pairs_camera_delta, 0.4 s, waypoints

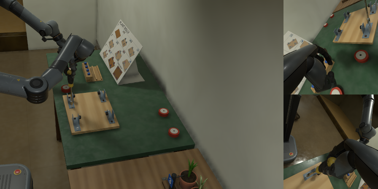R -378 -109 1768, -8 78 62, -78 -43 45, 24, tips 20 27 125, 25 67 126, 6 68 123, -14 43 56. L -469 -213 2078, -9 80 59, -94 -25 21, 8, tips 17 -29 107, 25 -64 109, 6 -44 75, -13 -40 67. Base. Camera 2022, 9 -81 -58

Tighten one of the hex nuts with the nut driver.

R: position x=-1 y=+5 z=+4 rotation rx=-0.4 ry=+0.0 rz=+0.0 grip=-15 thumb thumb_x=+5 thumb_y=+42 thumb_z=-19 index index_x=-2 index_y=-24 index_z=-9 middle middle_x=+0 middle_y=-18 middle_z=-9 ring ring_x=+0 ring_y=+0 ring_z=+0 | L: position x=+0 y=+0 z=+0 grip=+1 thumb thumb_x=+0 thumb_y=+0 thumb_z=+0 index index_x=+0 index_y=+0 index_z=+0 middle middle_x=+0 middle_y=+0 middle_z=+0 ring ring_x=+0 ring_y=+0 ring_z=+0 | base forward=+0 left=+0 turn_left=+0.0
